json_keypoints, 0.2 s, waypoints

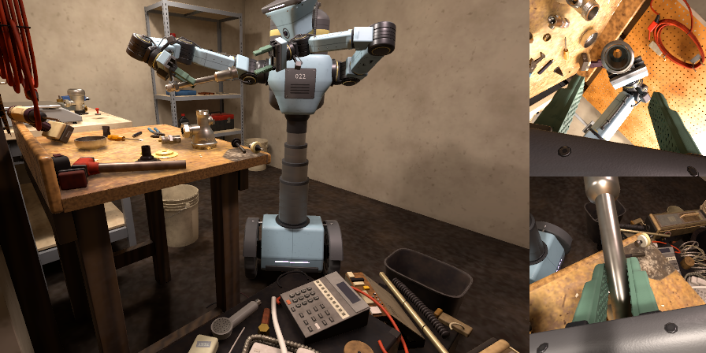R 451 -404 1129, -1 84 -54, 88 26 39, 20. L 339 -179 1201, 48 -82 -32, 54 -2 84, 66. Camera 1536 -90 1154, -95 -4 -32, -5 100 1
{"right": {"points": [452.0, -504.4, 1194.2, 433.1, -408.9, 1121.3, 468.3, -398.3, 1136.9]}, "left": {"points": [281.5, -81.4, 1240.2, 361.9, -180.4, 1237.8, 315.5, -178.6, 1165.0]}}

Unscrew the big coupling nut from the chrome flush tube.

{"right": {"points": [453.4, -490.2, 1200.7, 438.5, -389.2, 1136.8, 455.5, -382.8, 1146.2]}, "left": {"points": [283.6, -88.1, 1234.4, 360.4, -189.8, 1239.5, 322.2, -185.8, 1162.2]}}
